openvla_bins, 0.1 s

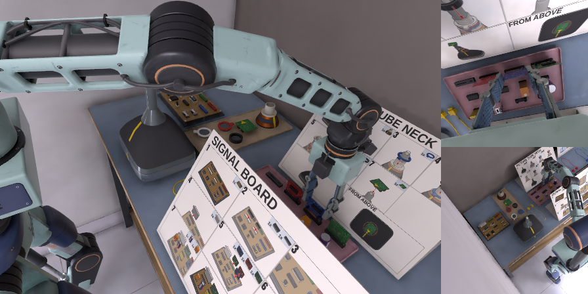R 248 140 723, -2 75 66, 54 57 -62, 55. Base. Camera 624, 6 -76 -64

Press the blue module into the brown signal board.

128 125 125 128 128 128 82 128 128 128
